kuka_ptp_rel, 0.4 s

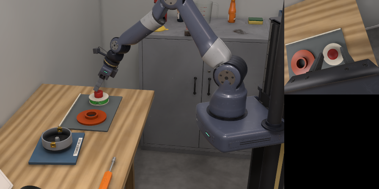R joints 39 45 84 21 24 -34, 535 -340 89, 46 -18 -87, -37 -93 0, 55. Torso joints 532. Base. Camera 731 1311 864, -21 -87 -45, -97 24 -2

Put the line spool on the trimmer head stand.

PTP_REL {A1 0.07, A2 1.32, A3 0.28, A4 1.44, A5 -1.46, A6 -1.62}
